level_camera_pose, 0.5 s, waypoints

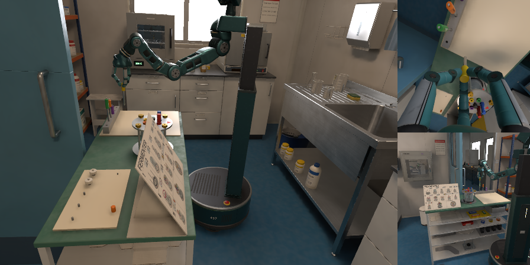R -394 367 1348, -6 100 -2, 100 6 4, 13, tips 0 -13 151, 13 8 152, -14 8 151. Base. Camera 655, 2 43 90, 100 -5 0
R401592587494600498600506504013t500500500i500500500m500500500 B500500500

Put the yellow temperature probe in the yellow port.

R431582550496600497595505529000t500513493i482490488m518490489
